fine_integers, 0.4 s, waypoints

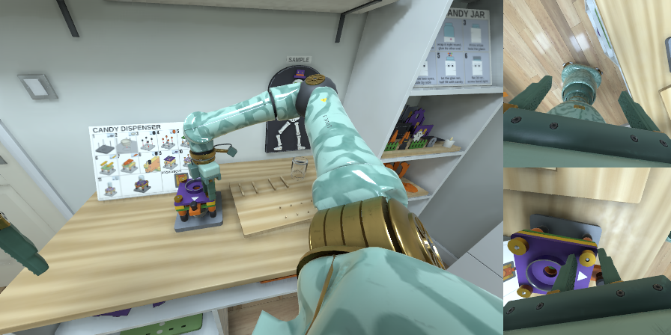R 472 -368 126, 0 1 -100, -91 42 1, 35. L 412 18 285, 0 0 -100, 0 -100 0, 110. Base. Head -60 32. Camera 143 -77 480, 43 -73 -53, -86 -51 0
47222,-36783,12645,-16931,26385,200,3506,41164,1847,28504,-31415,-10,10,11000,0,0,0,-10392,5546

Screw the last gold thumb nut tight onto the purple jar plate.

47220,-36841,12534,-24560,19560,239,3984,41193,1785,28497,-31411,-11,5,11000,19,3,-2,-10388,5547
